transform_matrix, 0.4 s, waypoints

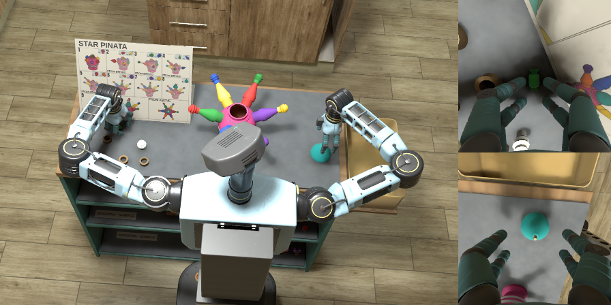R 425 -306 984, 0 0 -100, -100 -8 0, 84, tips 19 -50 131, 19 50 131, -19 49 131, -19 -50 131. L 483 445 891, 10 -5 -99, 88 -46 11, 25, tips 19 20 131, 19 -21 131, -19 -21 131, -19 21 131. Base. Camera -635 45 2566, 53 -1 -85, 5 -100 4
right matrix: 0.081 -0.997 0.002 0.425 -0.997 -0.081 0.000 -0.306 0.000 -0.002 -1.000 0.984; gripper: 0.084; thumb: 0.019 -0.050 0.131; index: 0.019 0.050 0.131; middle: -0.019 0.049 0.131; ring: -0.019 -0.050 0.131
left matrix: 0.461 0.882 0.097 0.483 0.887 -0.459 -0.046 0.445 0.004 0.108 -0.994 0.891; gripper: 0.025; thumb: 0.019 0.020 0.131; index: 0.019 -0.021 0.131; middle: -0.019 -0.021 0.131; ring: -0.019 0.021 0.131
base: 0.000 0.000 0.000

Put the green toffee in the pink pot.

right index: 0.019 0.051 0.131; middle: -0.019 0.050 0.131
left matrix: 0.461 0.882 0.099 0.483 0.887 -0.459 -0.046 0.445 0.005 0.109 -0.994 0.889; gripper: 0.018; thumb: 0.019 0.016 0.131; index: 0.019 -0.017 0.131; middle: -0.019 -0.016 0.131; ring: -0.019 0.016 0.131
